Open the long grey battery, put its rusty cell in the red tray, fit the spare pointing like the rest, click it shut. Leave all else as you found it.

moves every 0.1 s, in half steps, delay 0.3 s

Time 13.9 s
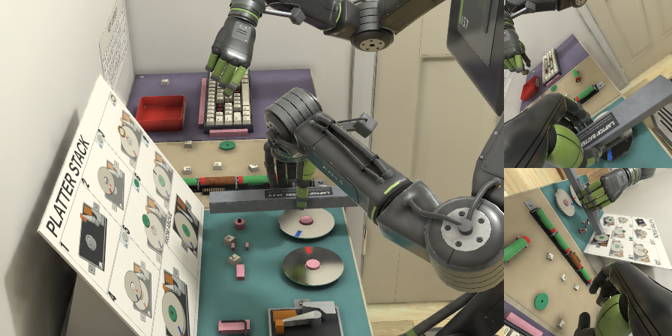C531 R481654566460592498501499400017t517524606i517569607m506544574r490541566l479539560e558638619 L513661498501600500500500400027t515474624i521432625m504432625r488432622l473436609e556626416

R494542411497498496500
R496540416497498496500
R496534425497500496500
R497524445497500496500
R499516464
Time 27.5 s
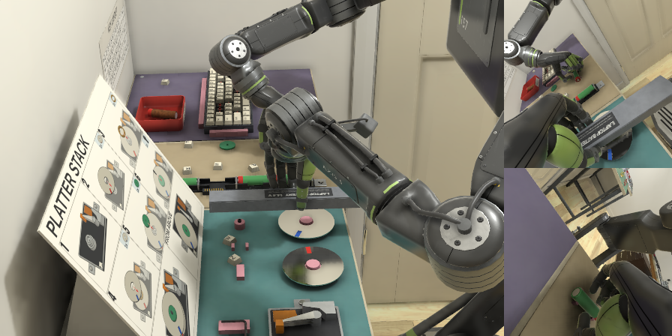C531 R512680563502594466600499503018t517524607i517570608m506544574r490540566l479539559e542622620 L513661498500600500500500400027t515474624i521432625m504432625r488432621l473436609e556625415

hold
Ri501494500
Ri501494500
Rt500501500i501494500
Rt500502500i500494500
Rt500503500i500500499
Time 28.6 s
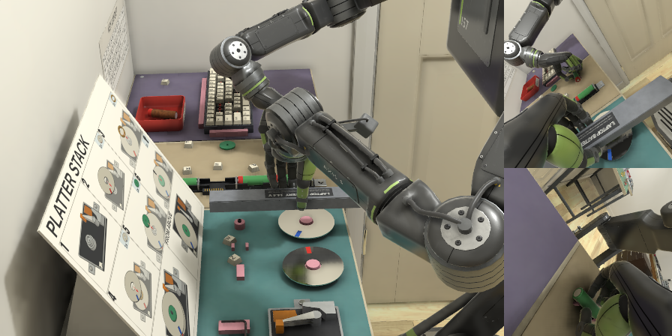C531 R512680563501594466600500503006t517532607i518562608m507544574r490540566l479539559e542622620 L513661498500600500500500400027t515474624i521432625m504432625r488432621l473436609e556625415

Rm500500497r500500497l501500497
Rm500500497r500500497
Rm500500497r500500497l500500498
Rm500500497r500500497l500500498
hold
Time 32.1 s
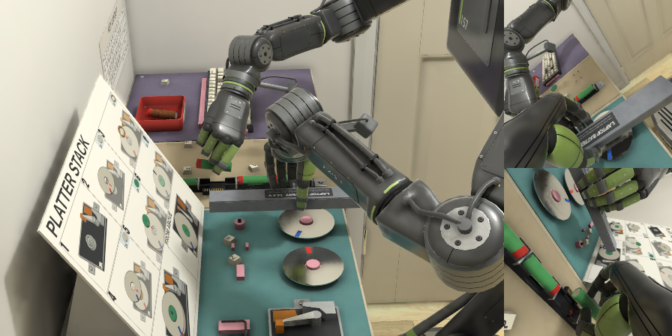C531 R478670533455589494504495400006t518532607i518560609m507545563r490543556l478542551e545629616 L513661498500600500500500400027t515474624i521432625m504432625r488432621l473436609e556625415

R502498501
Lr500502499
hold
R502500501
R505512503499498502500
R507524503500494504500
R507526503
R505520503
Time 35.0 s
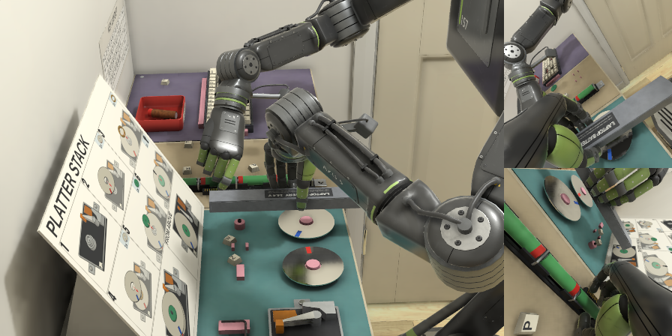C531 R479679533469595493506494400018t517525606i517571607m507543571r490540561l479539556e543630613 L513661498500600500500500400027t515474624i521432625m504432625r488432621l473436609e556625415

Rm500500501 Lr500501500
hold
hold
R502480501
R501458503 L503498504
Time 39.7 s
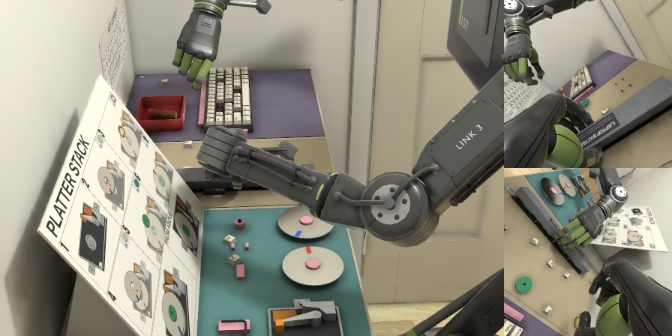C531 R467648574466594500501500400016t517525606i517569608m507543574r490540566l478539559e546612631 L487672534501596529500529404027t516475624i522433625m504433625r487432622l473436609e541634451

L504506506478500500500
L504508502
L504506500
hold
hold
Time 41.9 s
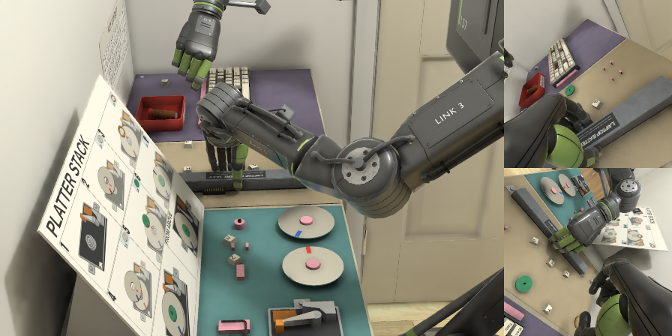C531 R467648575466594500501500400016t517525606i517569608m507543574r490540566l478539559e546612631 L487675536500600501500501400026t515474624i521433625m504433625r488433621l473436609e535628456

Lt503472490i500514495m500508497r500503499
L503496499t501490498i500505499m500503499r500501500
L503500499t500501500i500499500m500499500r500499500l500499500
Lt500503500i500497500m500497500r500497500l500496500
Lt500504500i500495500m500495500r500495500l500494500
Lt500515499i500485500m500485500r500488500l500484500
L502496496i500488500m500488500r500488500
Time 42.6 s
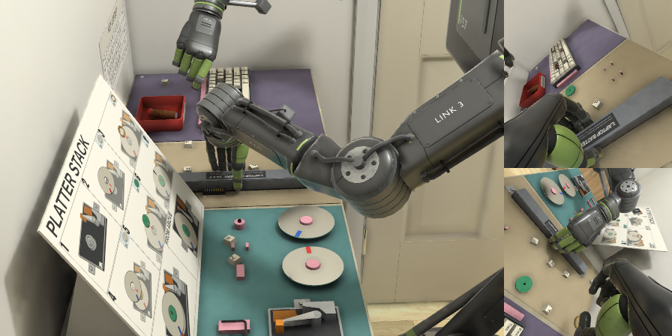C531 R467648575466594500501500400016t517525606i517569608m507543574r490540566l478539559e546611631 L487674536500600501500501400032t515477625i521431625m504430625r487430622l473433610e535628456

L502476496t500508500m500493500r500492500l500490499
L504448495t500501501i500499500l500495499
L516424485
L527412471t500498500l500498500
L539416456
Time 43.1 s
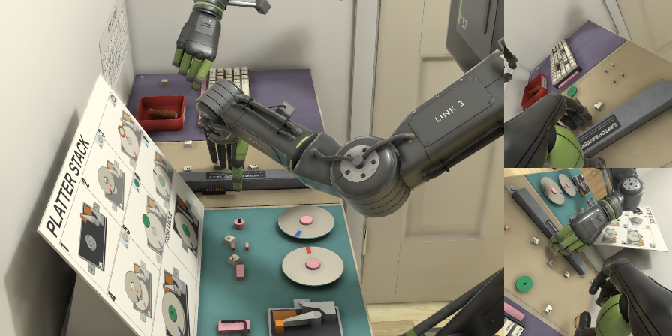C531 R467648575466594500501500400016t517525606i517569608m507543574r490540566l478539559e546612631 L487669535500600501500501400057t515490624i521418626m504418626r487418622l472418609e534626455

L548432452
L540450459
L528468474
L515484487
hold
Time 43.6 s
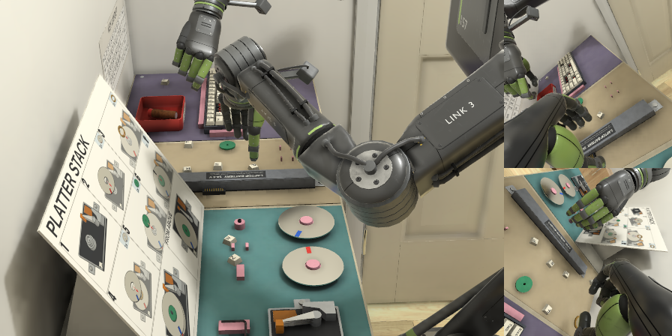C531 R467648574466594500501500400016t517525606i517569608m507543574r490540566l478539559e546612631 L497650526500600501501501400055t515488625i521418626m504418626r487418622l472415609e535622441

L501498498
hold
hold
hold
hold
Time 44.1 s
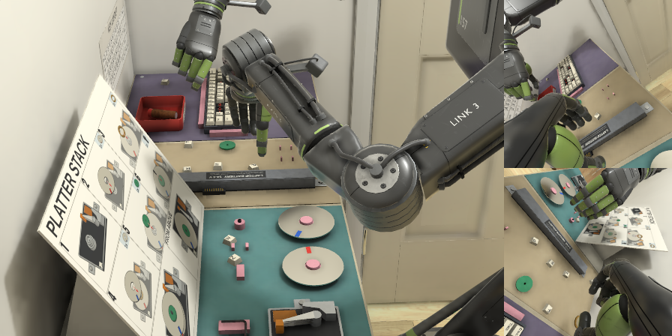C531 R467648575466594500501500400016t517525606i517569608m507543574r490540566l478539559e546612631 L498649524500600501500501400055t515488625i521418626m504418626r487418622l472415609e536622440

hold
hold
hold
hold
hold
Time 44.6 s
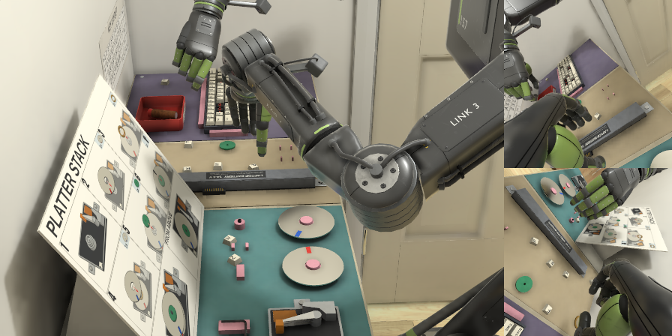C531 R467648574466594500501500400016t517525606i517569608m507543574r490540566l478539559e546612631 L498649524500600501500501400055t515488625i521418626m504418626r487418622l472415609e536622440

hold
hold
hold
hold
hold
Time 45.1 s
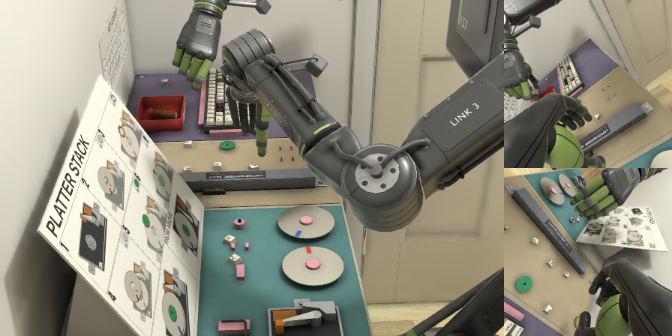C531 R467648574466594500501500400016t517525606i517569608m507543574r490540566l478539559e546612631 L498649524500600501500501400055t515488625i521418626m504418626r487418622l472415609e536622440

done
